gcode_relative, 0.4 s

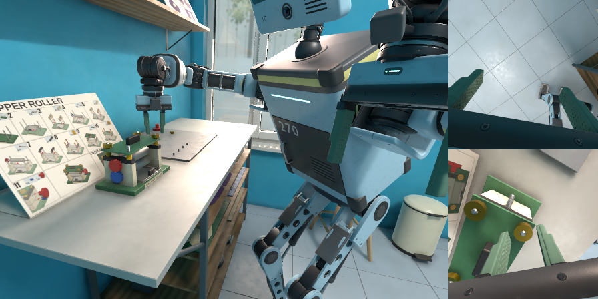R 510 -279 159, 0 0 -100, -100 -1 0, 38. L 351 394 267, 19 8 -98, 1 -100 -8, 110. Base. Camera 633 557 370, -40 -86 -32, -91 41 4

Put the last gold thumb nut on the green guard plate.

T1 G91 G1 X-14.7 Y-43.7 Z25.2 A0.0 B0.0 C8.7 S38.0
